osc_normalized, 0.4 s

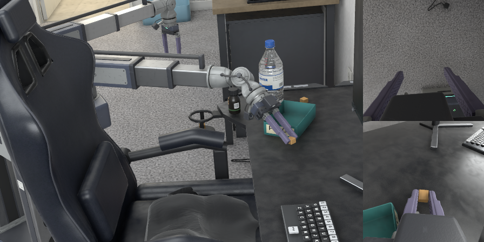R 281 -921 795, -10 -82 -56, -99 12 -1, 20. L 793 169 692, 0 0 -100, 0 -100 0, 80. Camera -965 -1912 1633, 58 69 -43, 73 -68 -10

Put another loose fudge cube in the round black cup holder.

[0.000, 0.009, 0.005, 0.000, 0.000, 0.000, 0.55, 0.000, 0.000, 0.000, 0.000, 0.000, 0.000, -1.00]
